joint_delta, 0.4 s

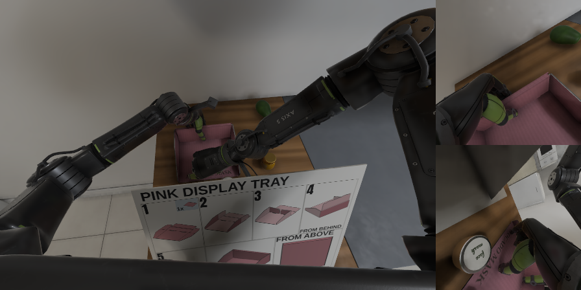R joints 101 9 -140 109 -17 -8 75, 369 53 14, 37 16 -92, -39 92 0, 51, tips 9 3 124, 11 94 125, 6 43 73, -10 40 65, -22 39 59. L joints 45 28 -56 95 35 -73 62, 523 70 20, -14 -27 -95, -99 -5 16, 14, tips 15 -20 125, 21 -49 124, 4 -49 124, -12 -48 120, -27 -48 109. Torso joints 458. Base. Head 2 56. Camera 91 3 575, 56 2 -83, 3 -100 0

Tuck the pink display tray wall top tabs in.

R498492489496507490502501t506498501i504498501m500500500r500500500l500500499 L506499503496505499496486t503465488i498511495m501505498r500502499l500500500 B500500500
